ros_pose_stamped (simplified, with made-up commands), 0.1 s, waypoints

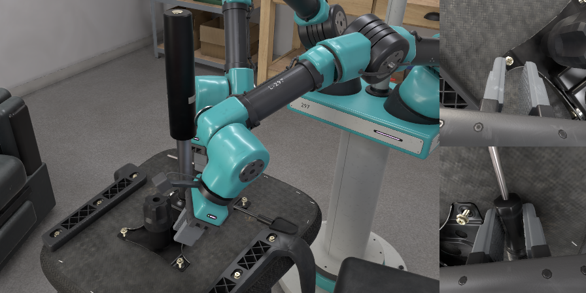R 651 -140 811, 16 7 -98, -97 -17 -17, 24. L 906 55 878, 40 -33 -86, -65 -76 0, 18. Camera 1319 519 1450, -63 -57 -53, -67 74 0
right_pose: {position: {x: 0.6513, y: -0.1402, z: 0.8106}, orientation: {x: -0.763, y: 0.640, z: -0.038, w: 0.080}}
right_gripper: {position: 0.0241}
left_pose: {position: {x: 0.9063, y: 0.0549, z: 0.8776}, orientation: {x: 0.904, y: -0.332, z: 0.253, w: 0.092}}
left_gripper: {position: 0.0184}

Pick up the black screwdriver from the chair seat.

right_pose: {position: {x: 0.6511, y: -0.1396, z: 0.8113}, orientation: {x: -0.760, y: 0.643, z: -0.038, w: 0.080}}
right_gripper: {position: 0.0000}
left_pose: {position: {x: 0.9068, y: 0.0554, z: 0.8771}, orientation: {x: 0.904, y: -0.332, z: 0.254, w: 0.093}}
